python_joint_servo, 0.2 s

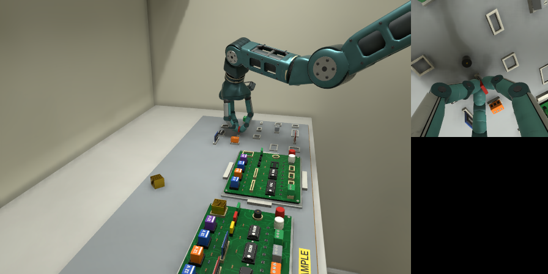R joints 43 47 53 -18 -75 -150, 469 -397 38, -11 14 -98, -28 95 17, 1, tips 0 -6 150, 11 6 153, -6 4 149. Torso joints 672. Base. Camera 560 524 388, 1 -92 -38, -100 -1 0
arm.servo_j([0.745, 0.813, 0.927, -0.318, -1.309, -2.612])
arm.gripper.move(0.001)
arm.move_thumb(0.000, -0.006, 0.150)
arm.move_index(0.011, 0.006, 0.153)
arm.move_middle(-0.006, 0.004, 0.149)
torso.move(0.672)
base.move(0.000, 0.000, 0.000)

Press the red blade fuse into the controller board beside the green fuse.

arm.servo_j([0.744, 0.810, 0.931, -0.319, -1.309, -2.611])
arm.gripper.move(0.000)
arm.move_thumb(0.000, 0.001, 0.146)
arm.move_index(-0.007, -0.005, 0.141)
arm.move_middle(0.004, -0.003, 0.142)
